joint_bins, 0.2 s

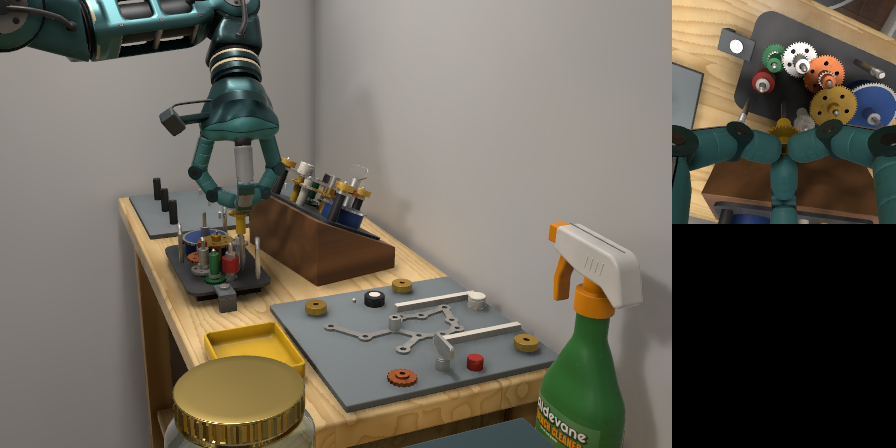R joints 30 8 88 -39 -105 -80, 326 -217 99, 0 1 -100, 73 68 0, 6, tips 0 -11 136, 10 6 136, -10 6 136. Torso joints 840. Base. Camera -384 -744 379, 83 46 -32, 49 -87 1

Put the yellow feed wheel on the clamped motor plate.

128 128 124 129 131 130 0 128 128 128 128 128 128 128 128 128 128 128 128 128
